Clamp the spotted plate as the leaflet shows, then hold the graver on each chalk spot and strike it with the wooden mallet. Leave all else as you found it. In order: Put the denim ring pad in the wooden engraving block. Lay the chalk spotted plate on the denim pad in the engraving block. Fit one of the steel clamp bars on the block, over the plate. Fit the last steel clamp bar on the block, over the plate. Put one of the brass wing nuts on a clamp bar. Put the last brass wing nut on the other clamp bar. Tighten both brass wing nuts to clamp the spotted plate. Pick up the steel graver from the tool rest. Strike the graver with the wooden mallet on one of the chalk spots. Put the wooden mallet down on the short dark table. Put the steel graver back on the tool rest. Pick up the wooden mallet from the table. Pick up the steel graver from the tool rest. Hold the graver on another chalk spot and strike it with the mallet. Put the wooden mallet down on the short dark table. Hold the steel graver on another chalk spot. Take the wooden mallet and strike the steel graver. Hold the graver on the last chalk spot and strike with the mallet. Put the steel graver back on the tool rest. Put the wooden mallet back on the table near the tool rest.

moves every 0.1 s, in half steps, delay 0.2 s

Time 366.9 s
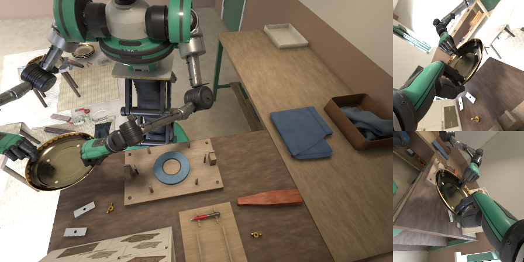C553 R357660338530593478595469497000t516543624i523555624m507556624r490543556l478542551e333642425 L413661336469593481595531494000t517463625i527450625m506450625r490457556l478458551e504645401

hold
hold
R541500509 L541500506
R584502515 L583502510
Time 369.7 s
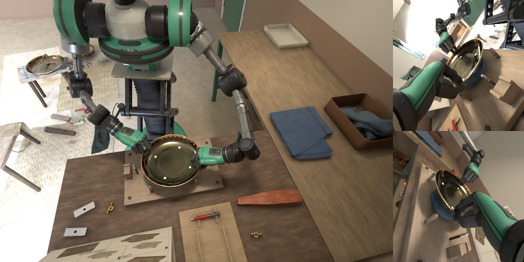C553 R450678357525593473592468478000t516543624i524555625m507556624r490543556l478542551e364664435 L505678344465593488592531475000t514462624i521450625m506448626r490457556l478458551e539639421

hold
hold
hold
R494510503507500502500 L496512501504502499500
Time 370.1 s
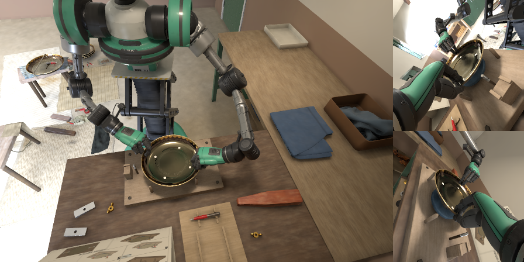C553 R450678357525593472592469478000t516543624i524555625m507556624r490543556l478542551e364664435 L505678344465593488592531475000t515462624i524450625m506448626r490457556l478458551e539639421

R491524502511500500500e503502506 L491528502509502498500
R489532502511500500500 L490536504509500498500
R491530502510500502500 L491532502507500499500
R494524503 L494526503504500499500t504465482i495516492
R499520501 L499520501
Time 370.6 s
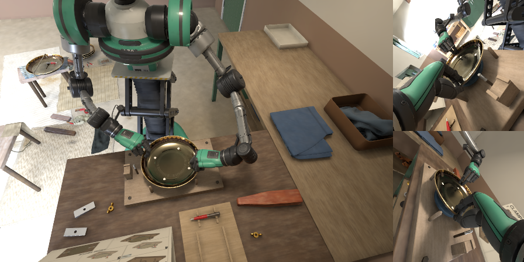C553 R449682358525594477592469476000t516543624i524555625m507556624r490543556l478542551e364664436 L503683344466594493592532476000t515462624i524450625m506448626r490457556l478458551e537640420

R501518501 L501518501
R501516501 L501516501
R499510501 L500510500
hold
